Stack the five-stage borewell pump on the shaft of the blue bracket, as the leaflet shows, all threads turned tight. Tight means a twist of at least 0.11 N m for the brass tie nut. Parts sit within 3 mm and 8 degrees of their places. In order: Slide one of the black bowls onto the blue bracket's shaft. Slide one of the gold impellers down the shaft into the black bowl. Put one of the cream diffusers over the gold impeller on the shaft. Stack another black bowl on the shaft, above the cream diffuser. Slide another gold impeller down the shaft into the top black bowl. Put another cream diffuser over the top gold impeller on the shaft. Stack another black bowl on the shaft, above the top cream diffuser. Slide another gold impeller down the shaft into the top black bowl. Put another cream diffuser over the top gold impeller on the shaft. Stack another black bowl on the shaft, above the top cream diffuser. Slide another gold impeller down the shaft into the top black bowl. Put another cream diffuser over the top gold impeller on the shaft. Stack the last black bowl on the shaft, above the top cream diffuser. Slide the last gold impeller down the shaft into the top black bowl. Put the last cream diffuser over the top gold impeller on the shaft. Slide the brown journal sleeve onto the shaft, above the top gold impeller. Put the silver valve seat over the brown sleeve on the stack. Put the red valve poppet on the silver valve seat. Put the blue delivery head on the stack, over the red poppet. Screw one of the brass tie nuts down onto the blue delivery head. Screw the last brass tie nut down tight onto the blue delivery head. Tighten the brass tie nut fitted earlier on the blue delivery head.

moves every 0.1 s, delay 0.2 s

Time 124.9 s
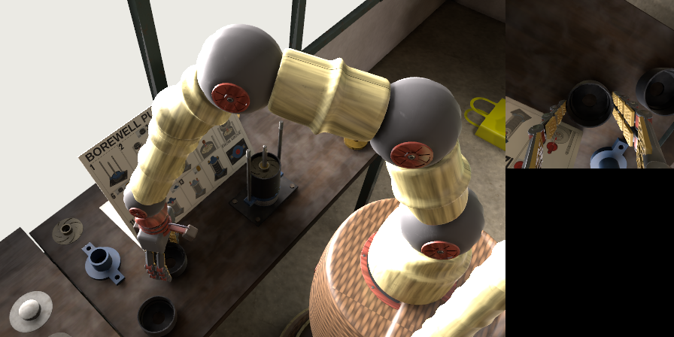C554 R443755370500600500478500403085e494594358

R501495500
R501488500
R501477500500499500500
R501465500500498500500
R503454501500496500500
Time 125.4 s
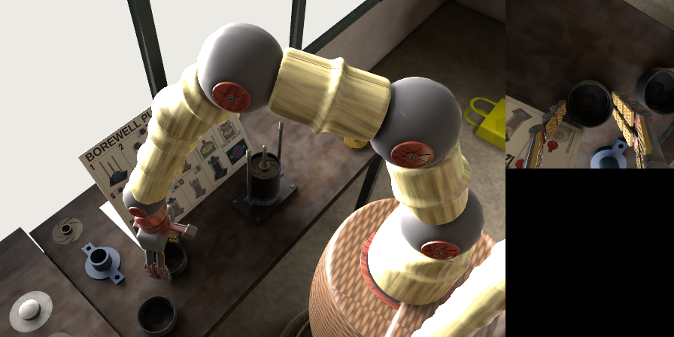C554 R443754370500600500477500403084e495593358

R504446503500495500500
R509444507500495500500
R515445512500495500500
R521448517500494499500
R525449520500494499500
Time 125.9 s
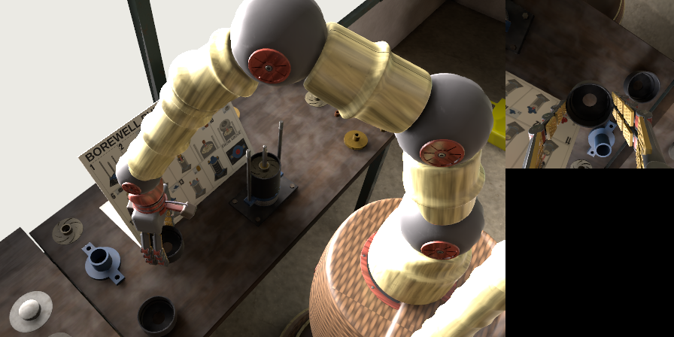C554 R445732371499600500484500401084e508579356

R527450522500494499500
R528451523500494499500
R528451523500494499500
R528451523500494499500
R528453522500494499500
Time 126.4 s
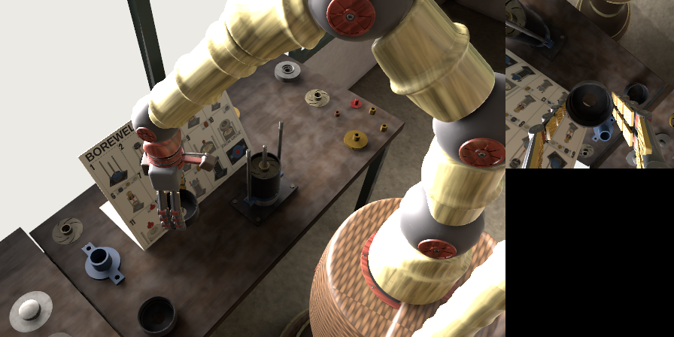C554 R455710379499600500494500400084e528564356

R528458522500495499500
R529466523501495499500
R531475525501496499500
R535485529500495499500
R540492533500495499500
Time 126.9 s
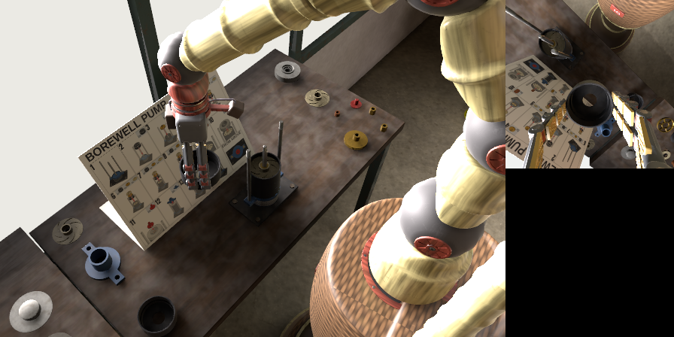C554 R470686391499600500504500400084e547555353

R544497536500494499500
R546500536501494499500
R543503534501495499500
R538505531501495499500
R531511525501496499500
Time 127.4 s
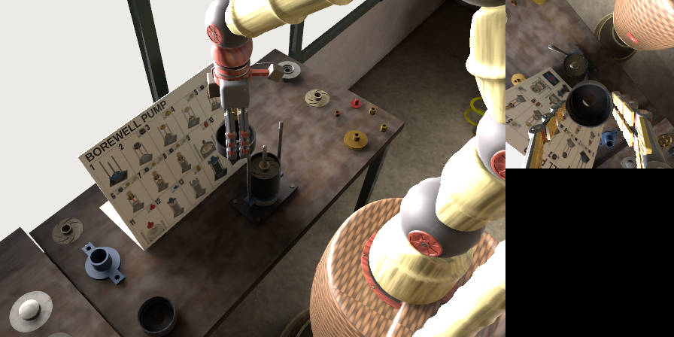C554 R489682407499600499514499401084e556553354

R523520518
R515527511
R508528505
R504523502
R502516500
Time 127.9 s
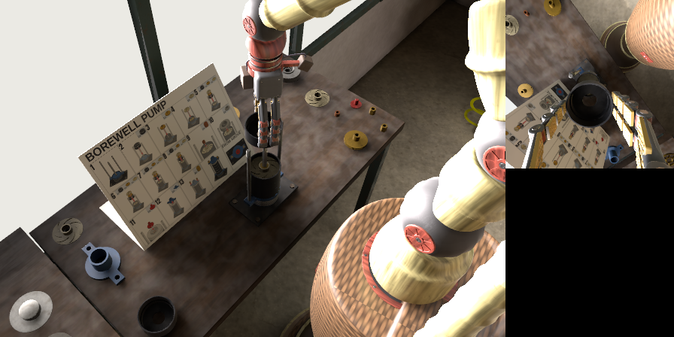C554 R502690419499600499519499402084e556555358

R501508499
R501502499
hold
hold
R501505500
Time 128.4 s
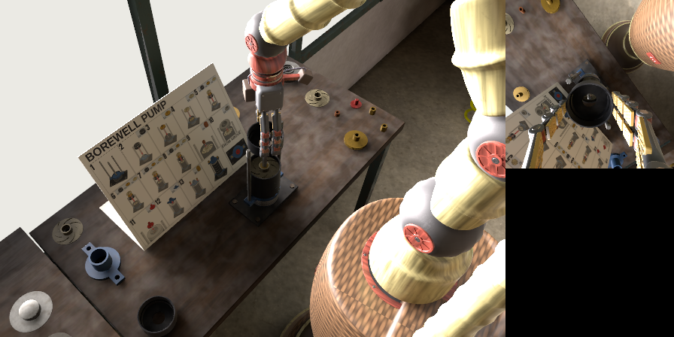C554 R503698419500600500519500402084e553557362

R500512500
R500523499
R500529500
R501532500
R501531499
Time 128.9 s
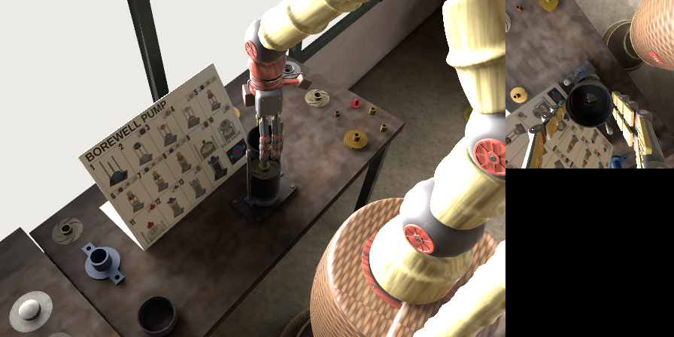C554 R503703420500600500519500402084e551558365

R501525499501499501500
R502520499
R501512499
R502508499
hold
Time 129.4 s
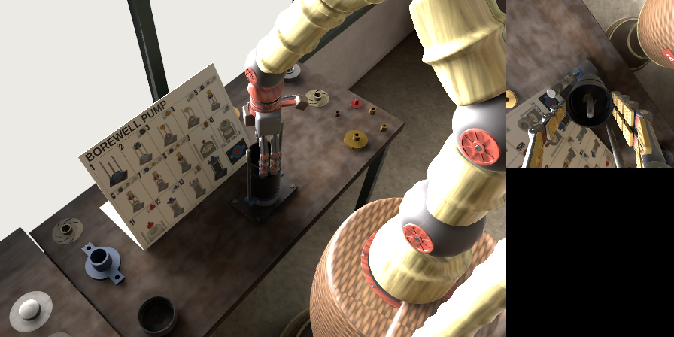C554 R503718420499600500520500402084e544564372

R501500500
hold
hold
R501499499500500500510
hold
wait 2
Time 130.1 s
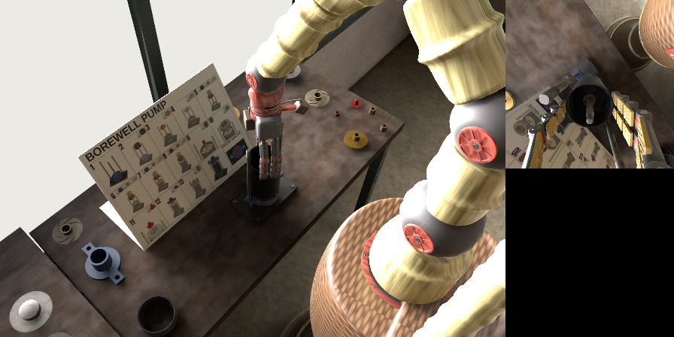C554 R503720420500600500520500402084e543565374

hold
hold
hold
hold
R501495500
R501488500
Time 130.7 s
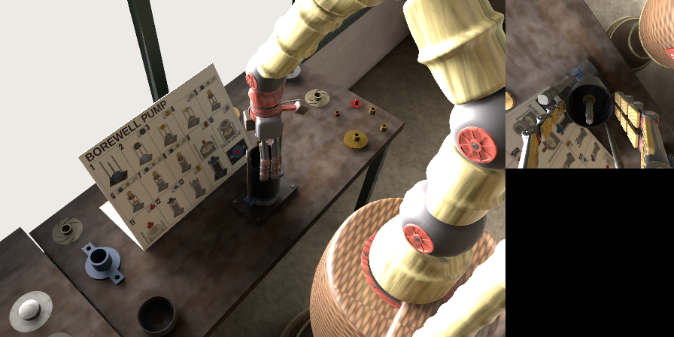C554 R503720419500600500520500402094e543565374

R501477500
R501466499
R501458499
R501454500
R501458500
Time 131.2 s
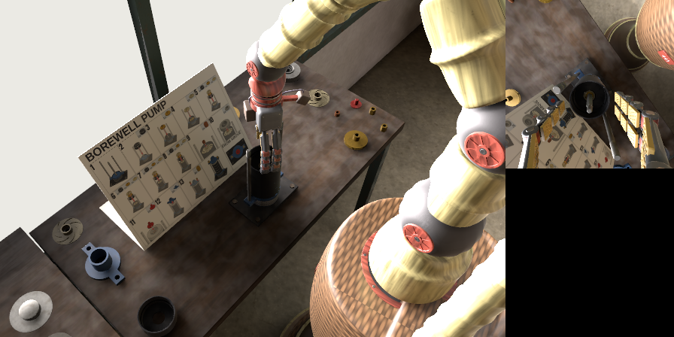C554 R503711419499600500520501402094e547562369

R501465500
R500474500
R500482500
R501489500
hold
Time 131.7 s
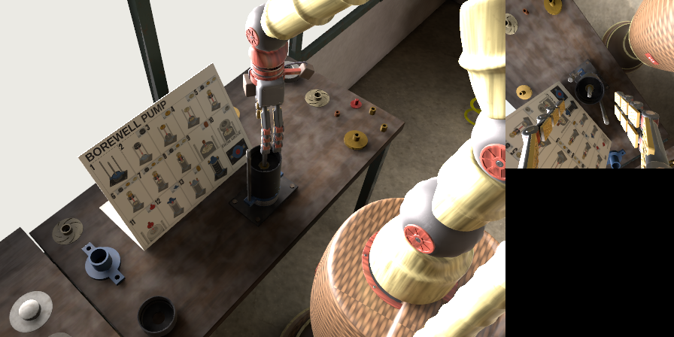C554 R503693419499600500520501402094e555556360

hold
hold
R499496506500502500460
R496494514500503500460
R492490526500505500460
R489488535500506500500
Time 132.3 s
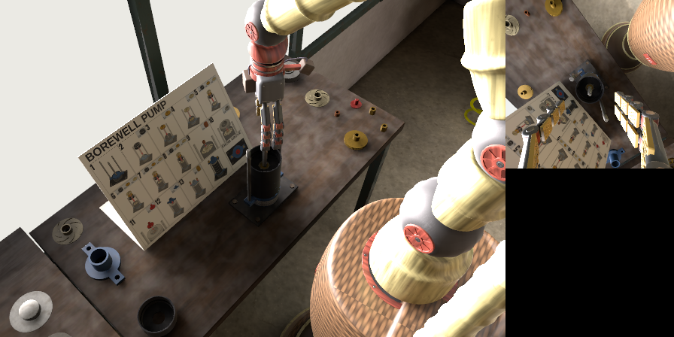C554 R503692420500600500520500402094e556555359

R485485545500508500500
R484483550500509500500
R483482553501510500500
R483481553501510500460
R483482552501510500460
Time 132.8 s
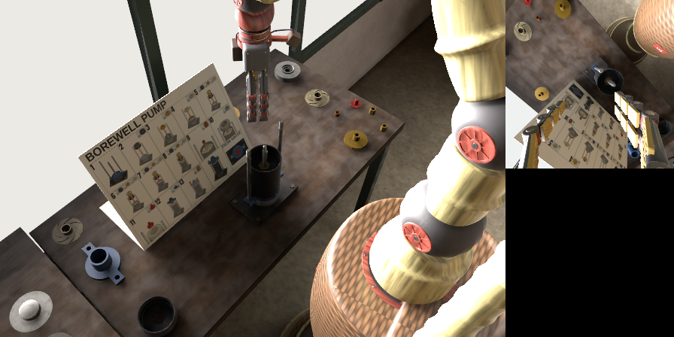C554 R496686439500600499508499400093e549558370

R483482552501509500460
R484484550502509500466
R484486547502508501500
R486494541501508501500
R488502536501507500500
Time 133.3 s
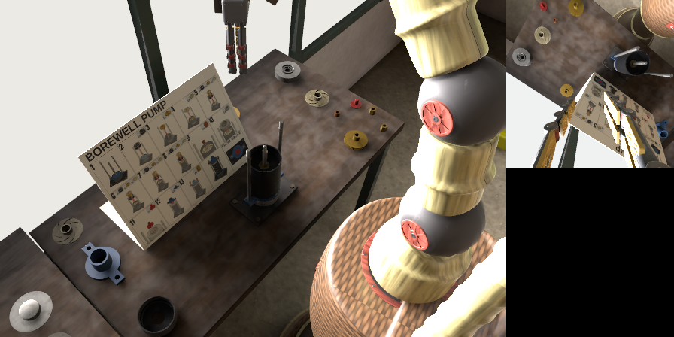C554 R488678463500600499492499400056e541565387

R489518534501508500500
R488531533501508500500
R489542531501509500500
R490546528501509500500
R493550519502509501500
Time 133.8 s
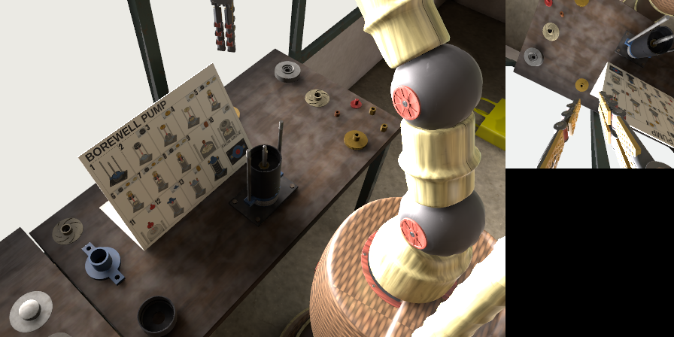C554 R480683485500600499477499403036e533576402

R496553511502508501500
R499554503
R500556499501502500500
R501558498
R500557498
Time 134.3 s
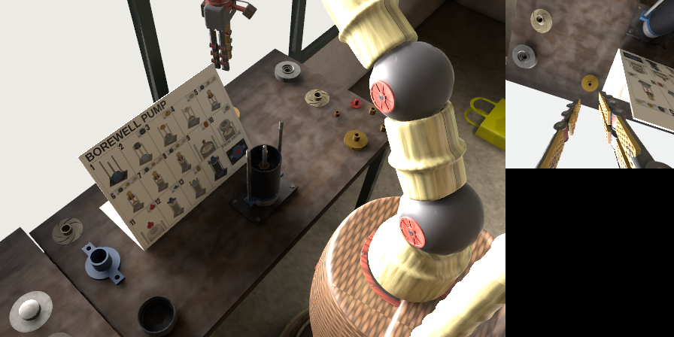C554 R476706495500600499464499407036e527592415

R501552498501500501500
R501545498
R501536497
R501529497
R500519498
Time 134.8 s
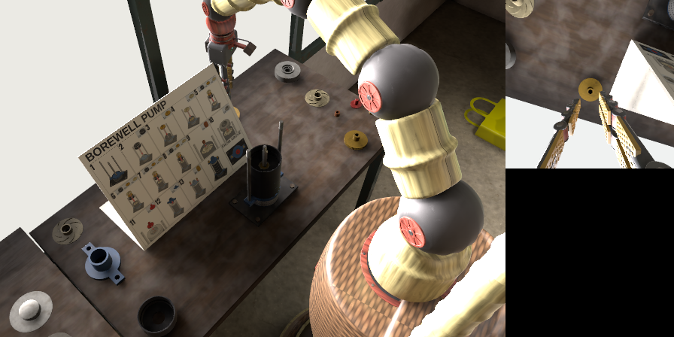C554 R476736495500600500463500407036e523606421

R500511498
R500504499
hold
hold
hold
